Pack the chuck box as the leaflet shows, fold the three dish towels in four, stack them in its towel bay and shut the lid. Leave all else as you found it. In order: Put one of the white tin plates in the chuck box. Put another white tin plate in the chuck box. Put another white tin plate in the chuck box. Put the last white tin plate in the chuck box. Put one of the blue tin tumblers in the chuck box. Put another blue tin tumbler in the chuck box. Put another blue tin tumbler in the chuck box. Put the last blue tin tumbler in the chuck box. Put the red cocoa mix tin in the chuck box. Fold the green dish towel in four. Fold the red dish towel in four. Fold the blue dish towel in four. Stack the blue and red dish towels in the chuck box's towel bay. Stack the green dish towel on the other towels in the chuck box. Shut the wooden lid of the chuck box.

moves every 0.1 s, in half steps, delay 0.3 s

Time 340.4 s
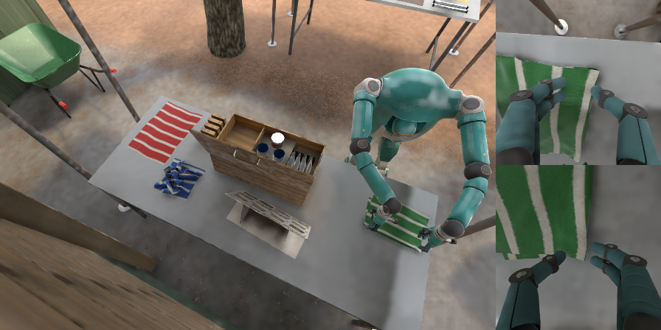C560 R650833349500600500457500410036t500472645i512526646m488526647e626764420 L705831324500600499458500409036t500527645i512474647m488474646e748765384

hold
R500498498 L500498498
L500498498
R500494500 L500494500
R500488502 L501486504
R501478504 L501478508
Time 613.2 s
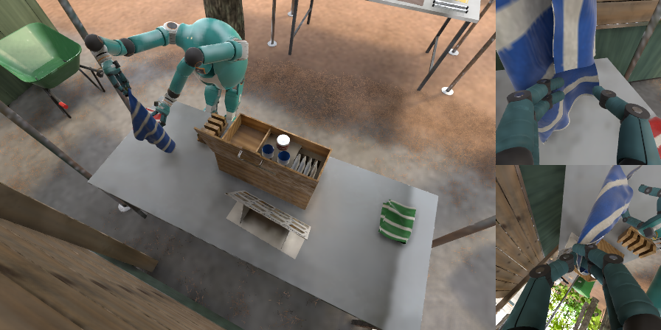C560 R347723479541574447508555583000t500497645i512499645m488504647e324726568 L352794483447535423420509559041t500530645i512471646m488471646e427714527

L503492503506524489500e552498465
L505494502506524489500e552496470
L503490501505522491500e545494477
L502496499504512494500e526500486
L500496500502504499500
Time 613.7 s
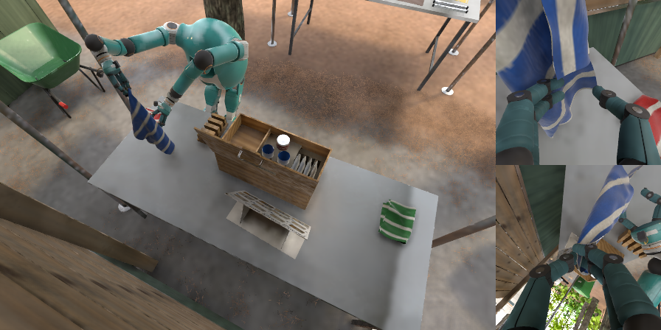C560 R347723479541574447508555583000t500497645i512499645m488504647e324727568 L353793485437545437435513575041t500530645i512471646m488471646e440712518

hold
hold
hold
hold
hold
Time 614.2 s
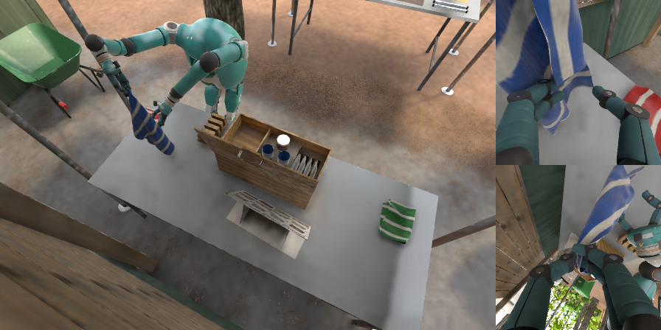C560 R347723479541574447508555583000t500497645i512499645m488504647e324726568 L353792485433550445444513582041t500530645i512471646m488471646e446712514

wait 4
L499490498
L499478498e510486502
L499472498e513488500
L497472499e513492499
L499476498e513492499
L498466496e514484502
L500476500e513492499
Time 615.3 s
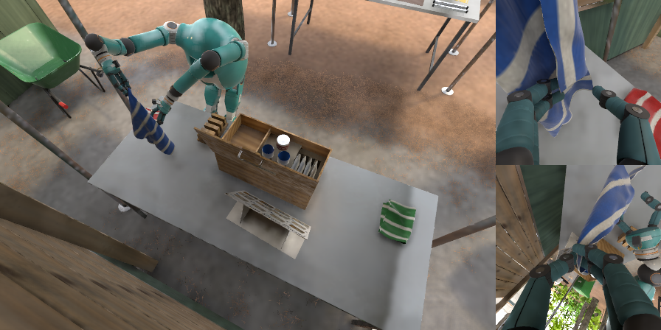C560 R347723479541574447508555583000t500497645i512499645m488504647e324726568 L353788485433550445444513582041t500530645i512471646m488471646e448710514

L498474501e513492499
L499470498
L500478500
L499486498
hold
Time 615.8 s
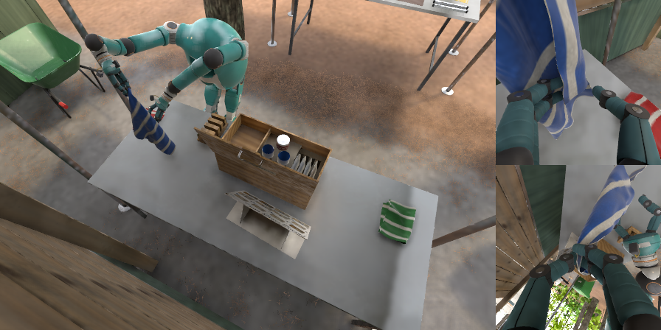C560 R347722479541574447508555583000t500497645i512499645m488504647e324726568 L353780484433550445444513581041t500530645i512471646m488471646e452707514

L500500500
hold
hold
hold
hold
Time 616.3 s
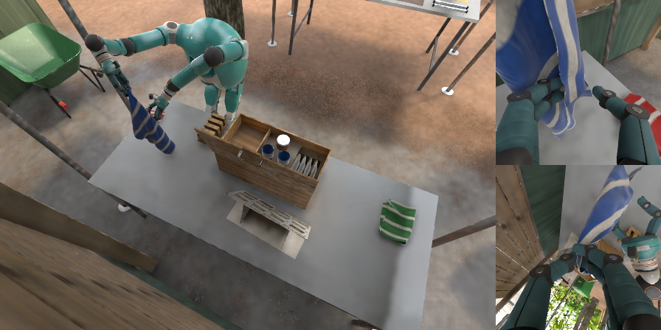C560 R347723479541574447508555583000t500497645i512499645m488504647e324726568 L353777484433550445444513582041t500530645i512471646m488471646e452705515

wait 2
L497500499499502498500t500496500i500505500m500504500
L494500501
Lt500496500m500504500
L498500501t500496500i500505500m500504500
Lt500496500i500504500m500504500
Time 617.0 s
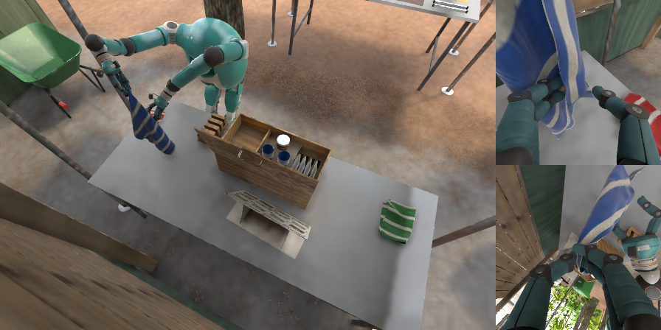C560 R347723479541574447508555583000t500497645i512499645m488504647e324726568 L352777484433550446444514582038t500528645i512473646m488473646e452705515

Lt500496500i500504500m500504500
Lt500496500i500504500m500504500
Lt500496500i500504500m500504500
Lt500496500i500504500m500504500
Lt500496500i500504500m500504500
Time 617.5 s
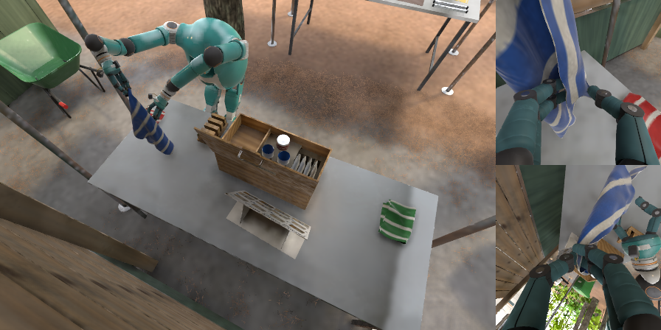C560 R347723479541574447508555583000t500497645i512499645m488504647e324726568 L352777484433550446444514582026t500522645i512479646m488479646e452705515

Lt500496500i500504500m500504500
Lt500496500i500504500m500504500
Lt500496500i500504500m500504500
Lt500496500i500504500m500504500
Lt500496500i500505500m500504500
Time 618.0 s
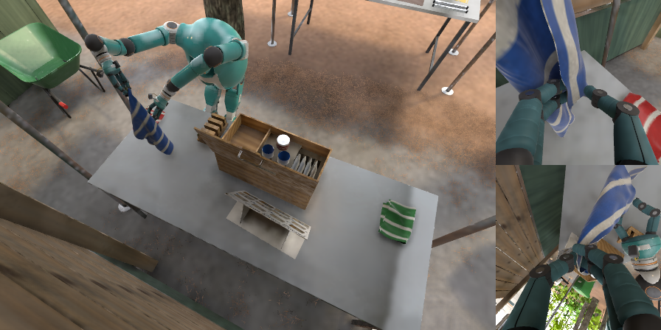C560 R347723479541574447508555583000t500497645i512499645m488504647e324726568 L352777484433550446444514582015t500516645i512485646m488484646e452705515

Lt500496500i500505500m500504500
Lt500496500i500505500m500504500
Lt500496500i500505500m500504500
Lt500496500i500505500m500504500
Lt500496500i500505500m500505500
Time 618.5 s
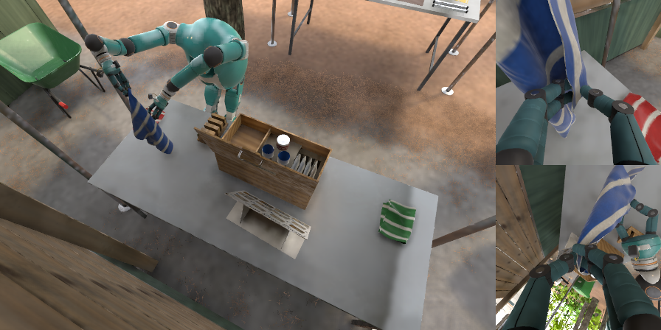C560 R347723479541574447508555583000t500497645i512499645m488504647e324726568 L352777484433550446444514582003t500510645i512491647m488490646e452705515

Lt500496500i500505500m500505500
Lt500495500i500506499m500505500
Lt500496500m500506500
Lt500491496i500509496m500507497
Lt500479489i500518491m500516492
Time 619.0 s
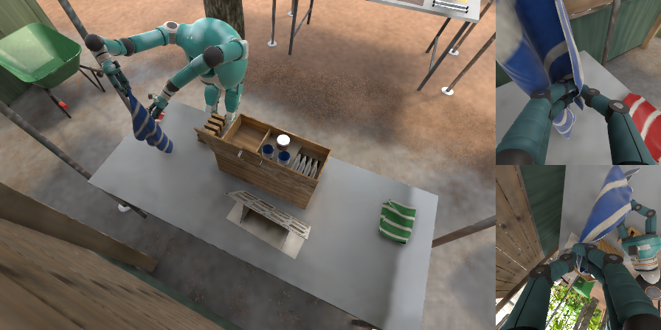C560 R347723479541574447508555583000t500497645i512499645m488504647e324726568 L352777484433550446444514582000t500508646i512495648m488494647e452705515

Lt500470480i500526485m500524486
Lt500469480i500526485m500524486
hold
hold
hold
hold
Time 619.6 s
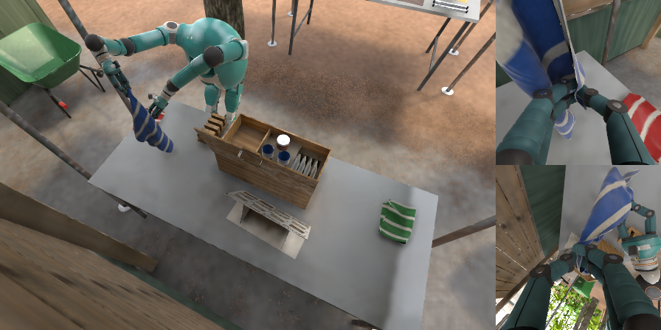C560 R347723479541574447508555583000t500497645i512499645m488504647e324726568 L352777484433550446444514582000t500505646i512497647m488498647e452705515

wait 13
R497500503504514494500 L508496503500502496500
R494502505508526488500 L514492507499504489500e510484507
R492502506510532484500 L517488508499506487500
R494504507510532484500 L518492510498506486500e508476514
R494502507509532485500 L517488508498506486500e507472516
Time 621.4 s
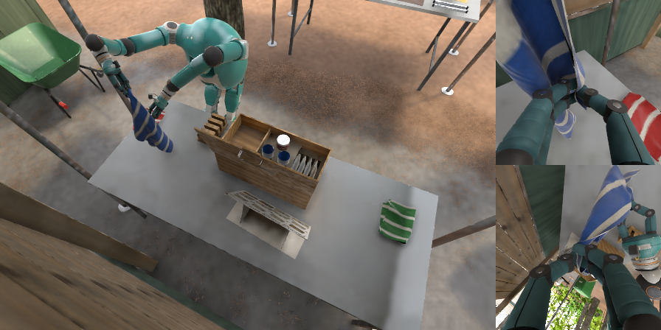C560 R347723479540574446512554583000t500497645i512499645m488504647e323727568 L352777484433551446445515582000t500505646i512497647m488498646e452704516

R492504506510532484500 L517490508500506485500e508476514
R492500506510532484500 L517486508500506487500e509474516
R494504505510532484500 L519490507500506487500e509476516
R494502505510532484500 L518488505499506487500e509478516
R493504508510532484500 L518486505498506486500e509478516
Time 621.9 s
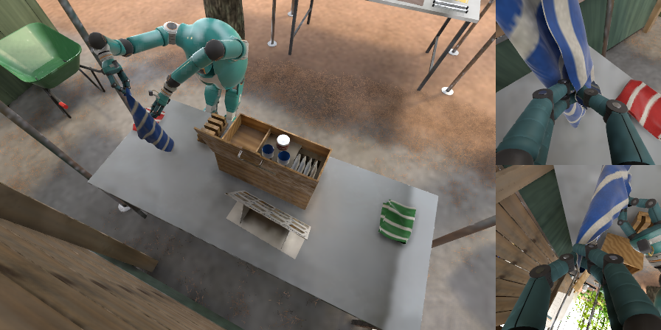C560 R344723480533574442544543579000t500497645i512500645m488503647e319729571 L357774487437559449452522585000t500505646i512497647m488498646e455698519

R493502508510532484500 L518484505500506485500e509478516
R494500507510532484500 L518482505500506487500e511478515
R494502507510532484500 L518484505499506487500e512482512
R495504509510532484500 L518484505499506487500e515486509
R495504509509532485500 L517482503500506487500e518488505
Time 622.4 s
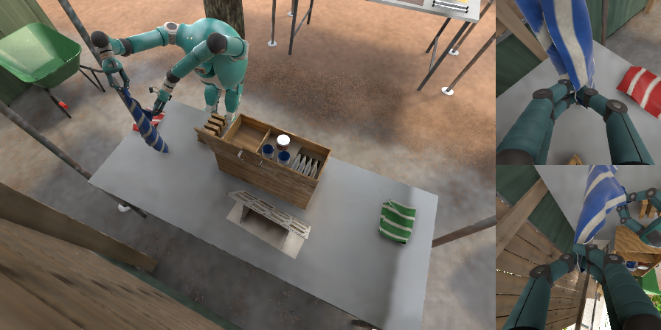C560 R342724482526576440571527565000t500497644i512500645m488503647e317730572 L362771489443567452460528587000t500505646i512497647m488498646e458692523

R495502509509532485500 L519480502500508487500e521492502
R495500509508532483500 L519480502499508487500e522494499
R496502511508532483500 L519484502499508487500e522500494
R496500511508532483500 L517480503499508487500e523502492
R496504511508532483500 L518482505500508487500e522506490
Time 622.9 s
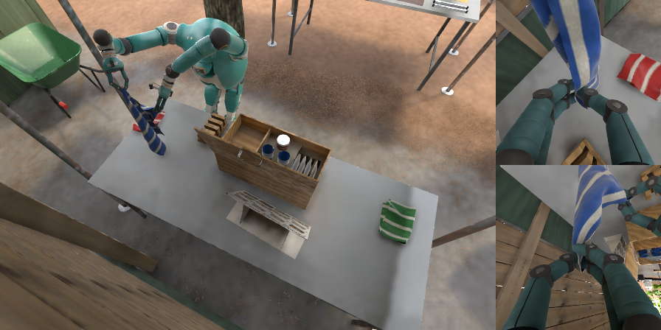C560 R341725484519578440590511542000t500497644i512500645m488503647e316729573 L367766490448573456469532589000t500505646i512497647m488498646e462689525

R497502512509532485500 L518480505501508488500e522504490
R498502514509534485500 L520482504501508488500e522506490
R498500514506534484500 L520480504499508489500e520506491
R497504512506532484500 L520484504501508488500e516506493
R497500512506532484500 L518480505499508489500e516500497
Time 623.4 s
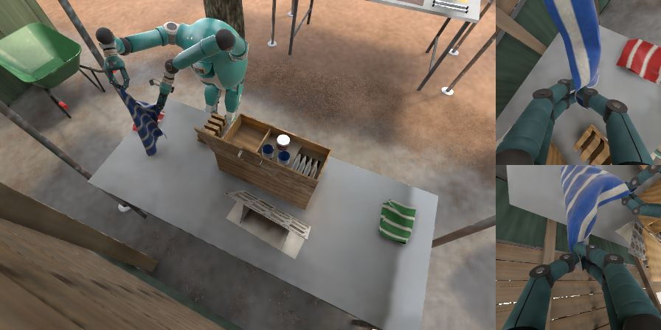C560 R340726487513580441599494513000t500497644i512501646m488502647e315730574 L372762492454579460480535591000t500505646i512497647m488498646e468689523

R498502514506532484500 L519482507499508489500
R499502516506532484500 L519482509501508488500
R499502516506534484500 L517480508501510488500
R500502515508534483500 L517480508501510488500
R501502517508532483500e498492505 L517482508502508490500
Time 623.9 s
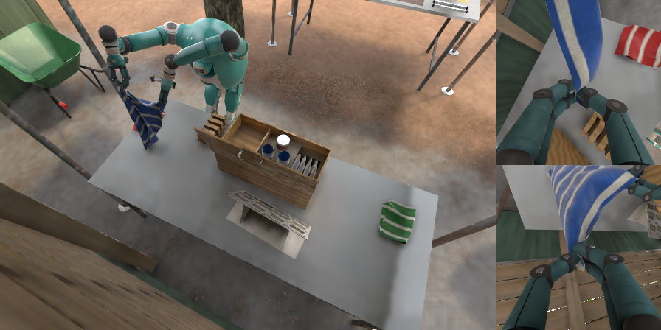C560 R339726491506582443596480482000t500497644i512501646m488502647e315729575 L378757493460584463491536593000t500505646i512498647m488498646e473690521

R501502517505532482500e492488512 L519482507502508490500
R499502518506530484500m500478486e493482514 L517484508500508491500
R499500512504518489500e494490511 L511488506499506494500
L503494503
R500504500
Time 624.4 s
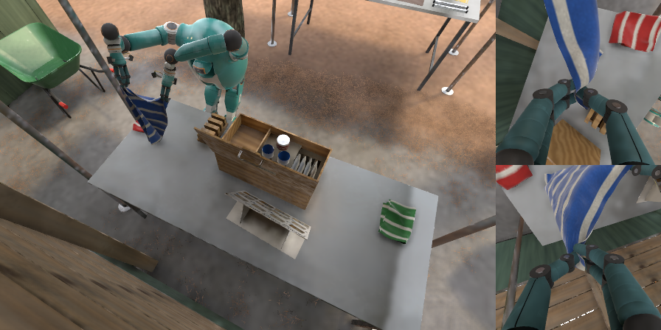C560 R339727496502584446582468452000t500497644i512501646m488502647e314728577 L383752496465588468502535594000t500505646i512498647m488498646e476689522

R502496499500500500500
R501500502500502500500
R502502508502512495500e498492505 L506496504501504497500
R500502515506524489500e494482516 L514488507501508493500e509502496
R503500521506530484500e493476519 L517482508502508490500e510506493
